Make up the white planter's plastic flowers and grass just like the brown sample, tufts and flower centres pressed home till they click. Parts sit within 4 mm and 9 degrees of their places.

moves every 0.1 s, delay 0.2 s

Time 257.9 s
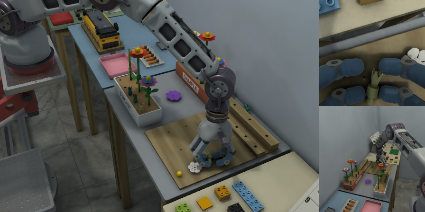C540 R540680401497597476402493483012t519486630i518514631m482515631r482485631e471568453

Rt500497500i500499500m500499500r500501500
Rt500500499i500497498m500496498r500504498
Rt500502498i500495497m500493497r500507497
Rt500504498i500493496m500491496r500509496
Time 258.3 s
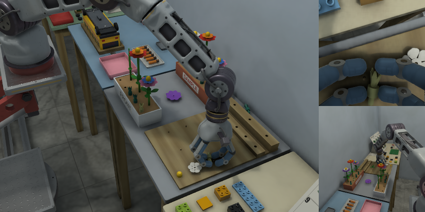C540 R540680401497597476402493483009t519486630i518512631m482514631r482486631e471568453

Rt500503498i500495497m500492496r500508496
hold
R500496500i500499500
R501490501
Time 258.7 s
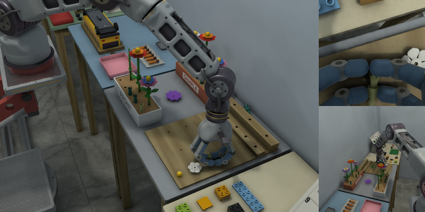C540 R540680401497597476402493483000t519490628i518505627m482513630r482488630e471568453

R501485502
R501484502
R500487502
hold
